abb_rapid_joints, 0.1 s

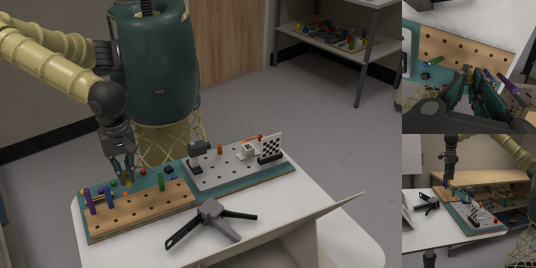R joints 133 31 51 98 -55 -74 37, 751 -133 128, 0 0 -100, 22 -98 0, 11. Torso joints 565. Camera 1524 -30 785, -80 11 -59, 18 98 -6
MoveAbsJ [132.6,31.4,51.2,98.0,-55.5,-74.4,36.7], vmax, fine, tool0;
g_MoveTo 10.8;
Set_torso [565.5];

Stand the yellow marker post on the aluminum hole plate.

MoveAbsJ [133.6,28.4,53.2,96.5,-53.0,-76.1,38.3], vmax, fine, tool0;
g_MoveTo 0.0;
